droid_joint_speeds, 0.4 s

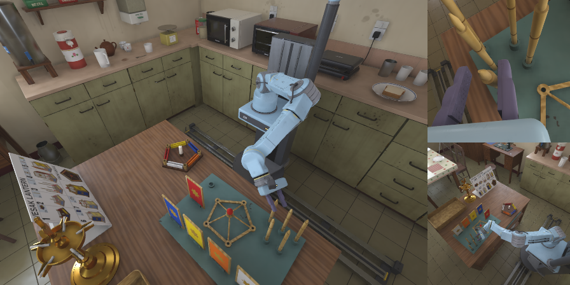R joints -58 67 -51 83 104 76 44, 631 460 159, 29 81 -52, 94 -34 1, 33. Torso joints 537. Base. Camera 1034 595 843, -48 -54 -69, -72 69 -3

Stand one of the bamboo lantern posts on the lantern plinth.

[0.01, 0.00, 0.01, 0.00, 0.00, 0.01, 0.00, 1.00, 0.000, 0.000, 0.000, 0.000]
